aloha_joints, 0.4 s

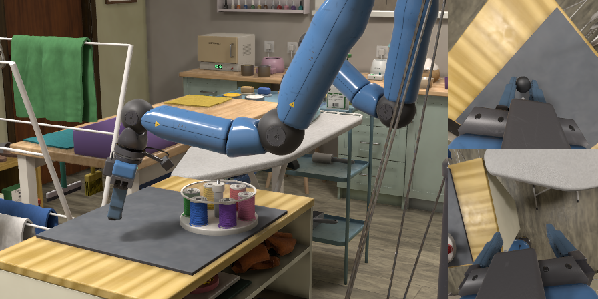R joints 17 2 123 6 -105 -14, 474 -312 191, 34 -1 -94, -1 -100 0, 94. L joints 13 18 81 -5 -85 19, 590 349 83, 23 14 -96, 53 -85 0, 31. Torso joints 830. Base. Camera -383 1543 604, 48 -84 -24, -87 -50 -1
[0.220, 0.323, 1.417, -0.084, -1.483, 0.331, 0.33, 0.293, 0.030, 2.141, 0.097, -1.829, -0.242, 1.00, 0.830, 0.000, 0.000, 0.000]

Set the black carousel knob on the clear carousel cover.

[0.065, 0.206, 1.746, -0.150, -1.727, 0.569, 0.27, 0.292, 0.029, 2.142, 0.097, -1.828, -0.241, 1.00, 0.830, 0.000, 0.000, 0.000]
